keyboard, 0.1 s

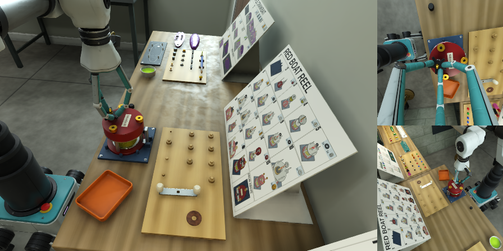R -181 409 474, 0 100 0, 75 0 -66, 17, tips 0 -25 199, 10 5 199, -7 5 199. Base. Camera 530, 4 68 73, 100 -6 0

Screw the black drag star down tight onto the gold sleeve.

> x15
